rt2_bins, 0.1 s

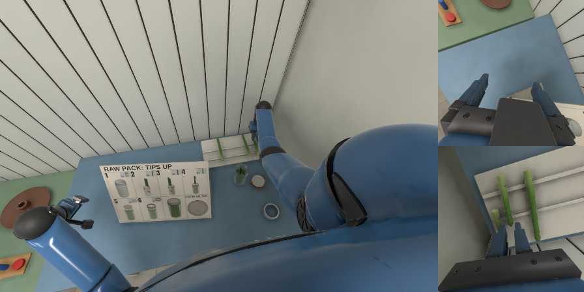R 587 -487 58, -1 1 -100, 29 96 1, 19. L 471 390 188, 45 20 -87, 64 -75 16, 94. Base. Camera 97 -31 830, 54 -24 -80, -41 -91 0

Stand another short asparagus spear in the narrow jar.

0 128 128 123 128 128 128 203 128 128 128 128 128 128 0 128 128 128
